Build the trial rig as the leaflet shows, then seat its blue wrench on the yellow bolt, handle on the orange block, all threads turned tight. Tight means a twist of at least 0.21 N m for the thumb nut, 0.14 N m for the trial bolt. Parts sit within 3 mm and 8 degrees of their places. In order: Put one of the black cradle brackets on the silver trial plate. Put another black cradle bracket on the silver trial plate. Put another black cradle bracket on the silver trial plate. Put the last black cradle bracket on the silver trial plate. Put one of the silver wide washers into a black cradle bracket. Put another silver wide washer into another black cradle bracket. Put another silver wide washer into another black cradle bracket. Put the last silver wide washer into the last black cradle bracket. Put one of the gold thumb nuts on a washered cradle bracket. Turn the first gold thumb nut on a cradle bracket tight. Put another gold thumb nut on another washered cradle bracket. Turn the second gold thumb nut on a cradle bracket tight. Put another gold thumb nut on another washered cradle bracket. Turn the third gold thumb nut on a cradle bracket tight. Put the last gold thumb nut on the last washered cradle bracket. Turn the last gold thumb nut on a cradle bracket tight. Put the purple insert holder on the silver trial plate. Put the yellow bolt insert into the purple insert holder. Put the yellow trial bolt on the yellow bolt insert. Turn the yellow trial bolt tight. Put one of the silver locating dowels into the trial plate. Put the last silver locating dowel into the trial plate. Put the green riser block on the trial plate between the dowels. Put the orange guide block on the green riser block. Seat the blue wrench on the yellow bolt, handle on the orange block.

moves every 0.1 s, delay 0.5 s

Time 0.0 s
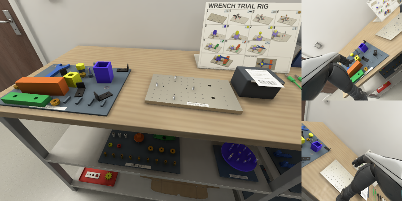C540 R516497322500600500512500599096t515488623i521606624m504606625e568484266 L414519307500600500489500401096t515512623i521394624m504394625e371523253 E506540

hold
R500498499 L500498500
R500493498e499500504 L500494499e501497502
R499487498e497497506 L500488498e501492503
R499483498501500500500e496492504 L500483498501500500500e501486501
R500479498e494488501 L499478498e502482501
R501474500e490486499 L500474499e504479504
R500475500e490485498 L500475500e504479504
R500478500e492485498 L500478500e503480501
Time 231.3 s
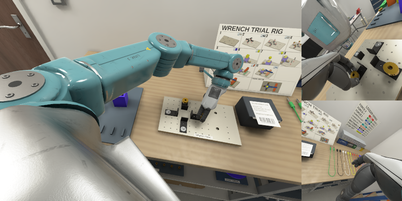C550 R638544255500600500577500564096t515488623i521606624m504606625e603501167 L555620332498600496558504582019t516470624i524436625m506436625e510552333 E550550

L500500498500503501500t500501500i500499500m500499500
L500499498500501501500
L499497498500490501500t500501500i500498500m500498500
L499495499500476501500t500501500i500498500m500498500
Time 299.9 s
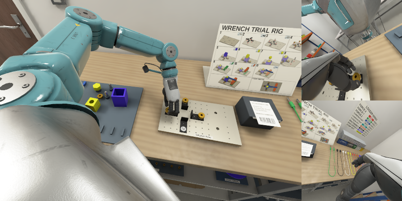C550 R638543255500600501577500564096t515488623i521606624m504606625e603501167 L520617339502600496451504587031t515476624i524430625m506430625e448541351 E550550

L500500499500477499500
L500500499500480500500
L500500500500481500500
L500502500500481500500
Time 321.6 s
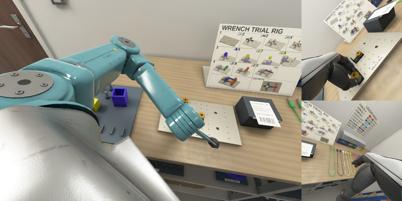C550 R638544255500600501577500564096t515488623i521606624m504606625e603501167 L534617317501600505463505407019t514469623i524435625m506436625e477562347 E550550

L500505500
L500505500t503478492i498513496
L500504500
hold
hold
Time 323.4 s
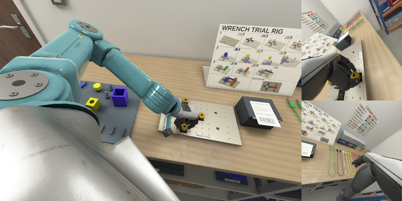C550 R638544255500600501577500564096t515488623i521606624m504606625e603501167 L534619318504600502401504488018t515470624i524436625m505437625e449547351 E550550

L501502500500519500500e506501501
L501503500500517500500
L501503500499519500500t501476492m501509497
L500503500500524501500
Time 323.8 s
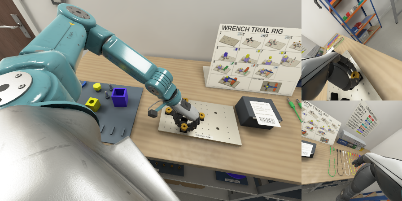C550 R638544255500600501577500564096t515488623i521606624m504606625e603501167 L534618318505600499406505534018t516470623i524436625m505437624e449540351 E550550

L501503500500533501500
L501503500500541500500
L501503499499550500500
L501503499499556500500
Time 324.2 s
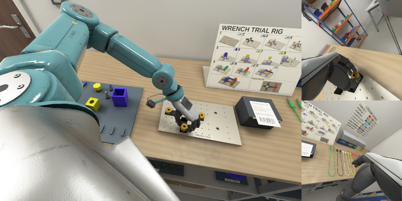C550 R638544255500600501577500564096t515488623i521606624m504606625e603501168 L534619318505600498419505558018t516470624i524436625m506438624e452540352 E550550

L501503499499558500500e556507494
L501503498500559500500
L501502498500559501500
L501503498500559501500e551499483
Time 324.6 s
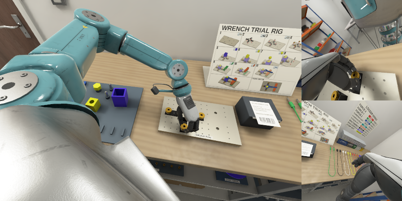C550 R638544255500600501577500564096t515488623i521606624m504606625e603501168 L534619318502600496463504593019t515470624i524436625m507437625e463545352 E550550

L501503498500559500500e548492481
L500502498500559500500
L500502498501559500500e534493482
L500503498501557500500
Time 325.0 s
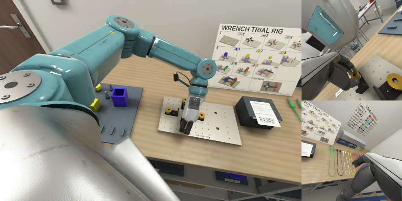C550 R638544255500600501577500564096t515488623i521606624m504606625e603501167 L534618318499600495546505589019t515470624i524436625m507437625e485547348 E550550

L500502498500547501500
L500502498500534501500e512494492
L500503499500519500500
hold
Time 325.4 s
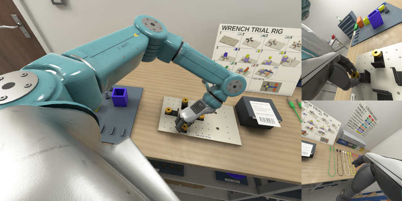C550 R638544255500600501577500564096t515488623i521606624m504606625e603501167 L534619318496600498597504524019t516470624i524436625m507437625e501544341 E550550

hold
hold
L500502499500502500500t500488496i498507498m500505498
L500502499500503500500t501500500i500501500m500501500
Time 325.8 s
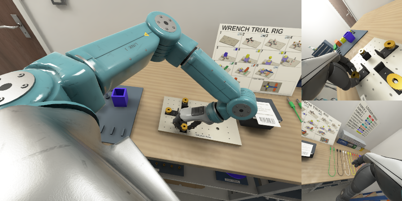C550 R638544255500600501577500564096t515488623i521606624m504606625e603501167 L534619317495600501596505473019t516470624i525436625m507437625e506541338 E550550

L500503499499503500500t500501500i500499500m500499500
L500502499499501500500t500501500i500499500m500499500
L500499500500490500500t499502500i500498500m500498500
L500495501501476500500t499502500i500498500m500497500
L500494501501460500500t500504500i500496500m500496500e490503507
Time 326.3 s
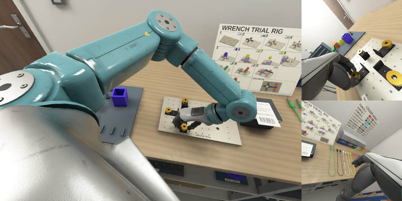C550 R638544255500600501577500564096t515488623i521606624m504606625e603501167 L534619317495600502595505471020t516470624i524435625m507436625e506541338 E550550

L500494501500448500500t500503500i500498500e483504511
L500496501500443500500m500497500e474505515
L499499501500442500500i499500500e468505517
L499501501499442500500
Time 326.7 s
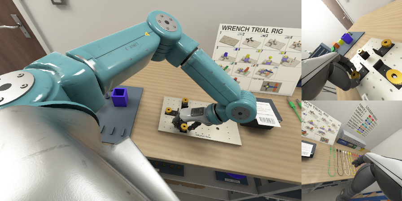C550 R638544255500600501577500564096t515488623i521606624m504606625e603501167 L534618317495600501598505479024t516473624i525432625m507434626e505542339 E550550

L500500501499442500500e455502517
L499500500500442500500
L499500500500441500500e445497513
L499500500500441500500
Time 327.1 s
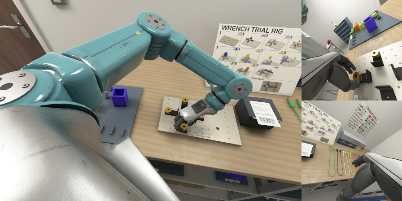C550 R638544255500600501577500564096t515488623i521606624m504606625e603501167 L534616317496600498585504552031t516476624i525430625m507430626e495543344 E550550

L499500500500443499500
L499500500500448499500t500501501e454491501
L499500499500454499500
L500500499500462499500
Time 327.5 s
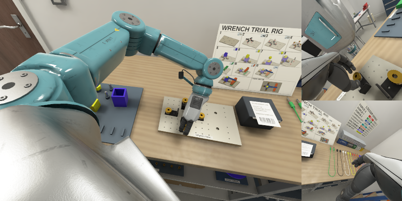C550 R638544255500600501577500564096t515488623i521606624m504606625e603501167 L534617318498600496516504599031t516476624i524430625m507429626e475544351 E550550

L500500499500470499500
L500499499500476499500e487495499
L500499499499479500500
L499500499499480500500
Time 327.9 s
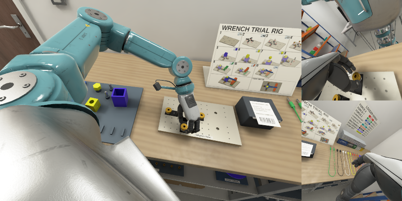C550 R638544255500600501577500564096t515488623i521606624m504606625e603501167 L534617318502600496440504580032t515477624i524430625m507429626e456540352 E550550

L500500499500479500500
L500500500501475500500
L500500501501470500500
L500500501500464500500
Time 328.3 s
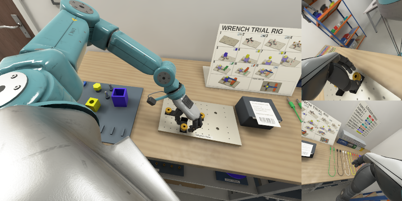C550 R638544255500600501577500564096t515488623i521606624m504606625e603501167 L534616318504600498412505547032t515477625i524430625m507429626e450538351 E550550

L501500500500459499500
L502500500500454499500
L501500500500449499500e543524500
L501502499501446500500
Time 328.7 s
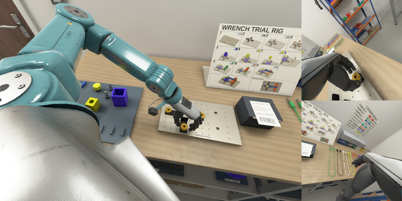C550 R638543255500600501577500564096t515488623i521606624m504606625e603501167 L534616317504600499401504516032t515477625i524430625m507429626e446544350 E550550

L501504499501446500500e564527491
L500506499501454500500e553523488
L500506500501466501500e537519488
L499505499500482502500
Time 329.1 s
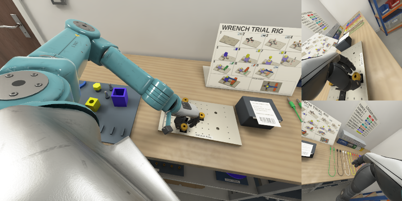C550 R638543255500600501577500564096t515488623i521606624m504606625e603501167 L534616317504600501411504455032t515477625i524430625m507429626e456553350 E550550

L499504499500494502500m499500500
L499502501500499501500
L499502501
Lt500496499i500502500m500502500
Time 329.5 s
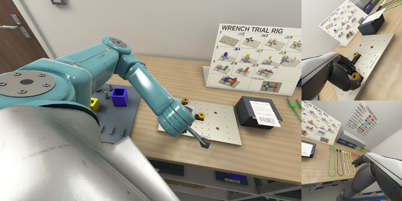C550 R638544255500600501577500564096t515488623i521606624m504606625e603501167 L534618318504600504462505408032t515477625i524430625m507429625e476563346 E550550

L500502501500502501500t500493499i500505500m500504500
L500502501500503501500
L500501501500503500500i500505500m500504500
L500500500499504500500t499501500i500502500m500501500
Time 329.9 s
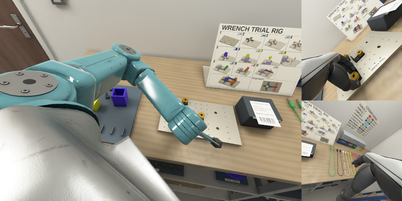C550 R638543255500600501577500564096t515488623i521606624m504606625e603501167 L534618317502600505472505404031t515477625i524430625m506431625e478565346 E550550

L500500500499504500500t500491498i499503499m500503499
L500500500500505500500t501481494i499507497m500507497
L500500500500511500500t502474491i498511496m499510495
L500500501500521500500t502476492
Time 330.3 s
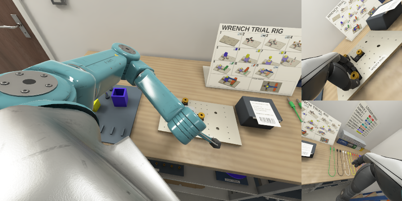C550 R638543255500600501577500564096t515488623i521606624m504606625e603501167 L534619317502600505469505405023t516473624i524434625m506435625e478564346 E550550

L500500501500536499500i498511497m500511496e463477511
L500500502500549499500
L500500501500554500500
L500500501500553500500t501476491
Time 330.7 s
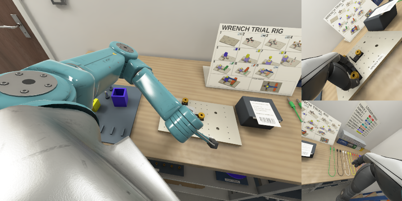C550 R638543255500600501577500564096t515488623i521606624m504606625e603501167 L534619317502600505462505408020t516471624i524436625m506436625e475563347 E550550

L500501501499548500500e467473500
L500501500499544500500
L500501500499538500500
L500500500499532500500
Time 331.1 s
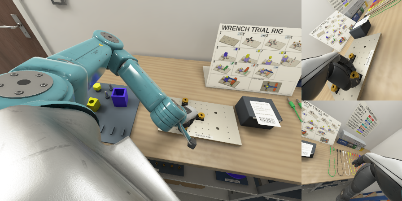C550 R638543255500600501577500564096t515488623i521606624m504606625e603501167 L534619318504600503418505442019t516471624i523436625m506437624e456553351 E550550

L500500500499527500500e510483502
L501500500500523500500e509490502
L501500500500519500500e508499501
L500500500500517500500
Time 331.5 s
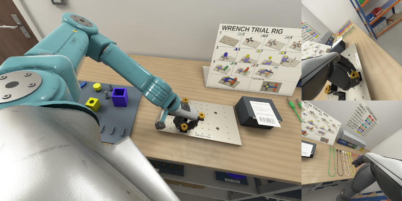C550 R638544255500600501577500564096t515488623i521606624m504606625e603501167 L534619318504600500400504507019t516470624i523436625m507436625e448542351 E550550

L500501499500519500500t501477492
L500501499500523500500
L500500500500532500500
L500500499500541500500
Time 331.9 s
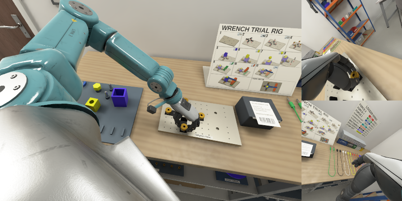C550 R638544255500600501577500564096t515488623i521606624m504606625e603501167 L534619318504600498410505543019t516470624i523436625m507436625e452538351 E550550

L501501499499550500500
L501500499499556500500e548508498
L500500499500558500500
L500500499501559500500e555503490
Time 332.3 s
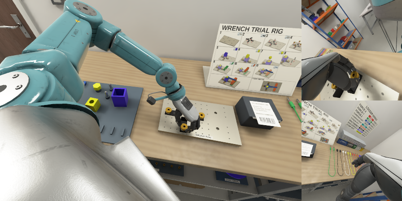C550 R638544255500600501577500564096t515488623i521606624m504606625e603501167 L534619318503600497427505568019t516470624i523436625m507436625e456541352 E550550

L500500498500559500500
L500500498500559500500t500478492i499510497m499510496e551498483
L500500498501559500500e548491481
L500500499502560500500
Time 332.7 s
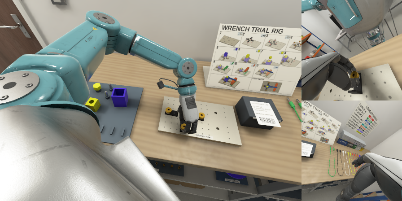C550 R638543255500600500577500564096t515488623i521606624m504606625e603501167 L534619318500600495492505600019t516471624i523436625m507436625e474545351 E550550

L500500499501560500500e533491482
L500500499501557500500
L499500499501547500500t500479493i499509497m500509496
L499500499501534500500e509492494
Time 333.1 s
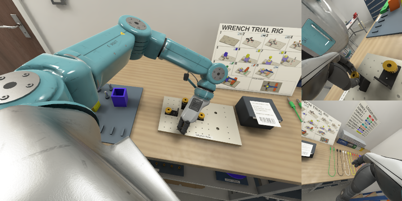C550 R638543255500600500577500564096t515488623i521606624m504606625e603501167 L534619317497600495570505571019t516471624i524437625m506437625e495544344 E550550

L500500499501519500500
hold
L499500500
hold
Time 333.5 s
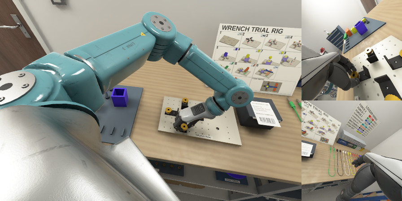C550 R638544255500600501577500564096t515488623i521606624m504606625e603501167 L534619318495600500600505495019t516471624i524436625m506437625e505542338 E550550

L499500500501501499500t499484495i498507498m500507497
L499500500501502499500t500495498i499502499m500502499
L500500500500503499500t500501500i500499500m500499500
L500500500500503500500t500501500i500499500m500499500
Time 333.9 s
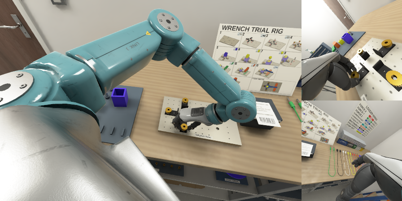C550 R638544255500600501577500564096t515488623i521606624m504606625e603501167 L534619317495600501596506472019t516471624i525436625m506437625e507540337 E550550

L500500500501500500500t499501500i500498500m500498500
L500498500501490500500t499502500i500498500m500498500
L500495501500478499500t499504500i500496500m500496500
L500494502500463499500e489502508
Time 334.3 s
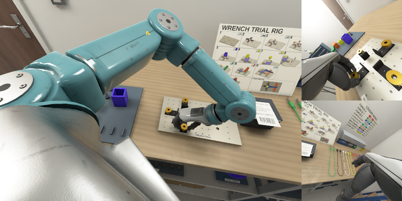C550 R638544255500600501577500564096t515488623i521606624m504606625e603501167 L534619317495600501595505470021t517472624i524435625m506436625e507540337 E550550

L500495501500451500500t500502500m500497500e485503510
L500497501500446500500t500501500e479505513
L500499501500445500500
L499500501500445500500t499500500m500499500e465505517
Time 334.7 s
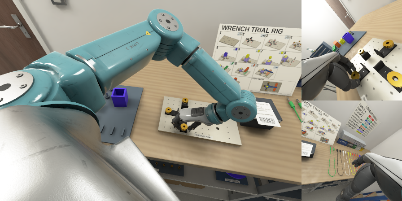C550 R638544255500600501577500564096t515488623i521606624m504606625e603501167 L534618318495600501599505484027t516475624i525432625m506433625e505541338 E550550

L499500501500445500500i499499500
L499500500500446500500e455500516
L499500500500446500500
L499500500500445499500e448496511
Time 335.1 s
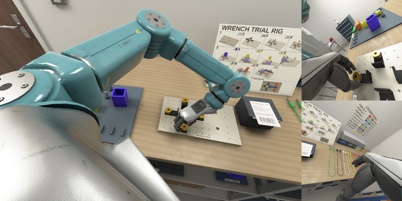C550 R638544255500600501577500564096t515488623i521606624m504606625e603501167 L534617318496600498583505556031t516477624i524430625m506430625e496542344 E550550

L499500500500446499500
L499500500500448499500
L500500500500451499500e460491500
L499500499500458499500
